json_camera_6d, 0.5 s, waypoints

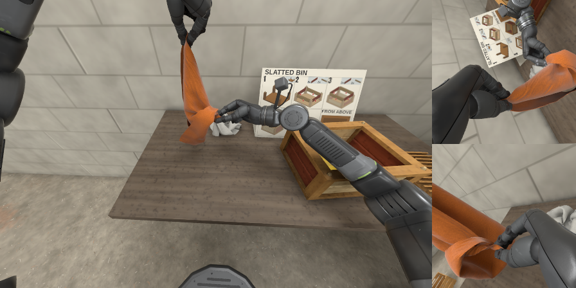R 9 -86 476, -93 36 10, -19 -69 69, 0, tips 14 36 126, 23 48 125, 9 51 127, -10 43 56, -22 41 51. L -66 -235 326, -25 16 95, -97 -1 -26, 0, tips 15 -43 125, 24 -50 126, 4 -47 125, -10 -43 56, -22 -42 51. Base. Head 3 35. Camera 469, -1 -71 -70
{"right": {"position": [0.009, -0.086, 0.476], "rotation": [-0.319, -0.625, -0.712, -0.193, -0.693, 0.695], "gripper": 0.000, "thumb": [0.014, 0.036, 0.126], "index": [0.023, 0.048, 0.125], "middle": [0.009, 0.051, 0.127], "ring": [-0.010, 0.043, 0.056], "little": [-0.022, 0.041, 0.051]}, "left": {"position": [-0.066, -0.235, 0.326], "rotation": [0.026, 0.988, -0.155, -0.967, -0.015, -0.255], "gripper": 0.000, "thumb": [0.015, -0.043, 0.125], "index": [0.024, -0.050, 0.126], "middle": [0.004, -0.047, 0.125], "ring": [-0.010, -0.043, 0.056], "little": [-0.022, -0.042, 0.051]}, "base": [0.000, 0.000, 0.000], "head": [0.050, 0.618]}

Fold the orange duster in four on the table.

{"right": {"position": [0.007, -0.082, 0.478], "rotation": [-0.318, -0.629, -0.709, -0.199, -0.687, 0.699], "gripper": 0.000, "thumb": [0.018, 0.062, 0.116], "index": [0.020, 0.038, 0.120], "middle": [0.005, 0.037, 0.119], "ring": [-0.011, 0.042, 0.056], "little": [-0.021, 0.041, 0.052]}, "left": {"position": [-0.066, -0.236, 0.327], "rotation": [0.025, 0.988, -0.155, -0.967, -0.016, -0.255], "gripper": 0.000, "thumb": [0.017, -0.066, 0.116], "index": [0.020, -0.038, 0.121], "middle": [0.005, -0.037, 0.119], "ring": [-0.010, -0.043, 0.056], "little": [-0.021, -0.041, 0.052]}, "base": [-0.001, 0.001, 0.001], "head": [0.052, 0.617]}
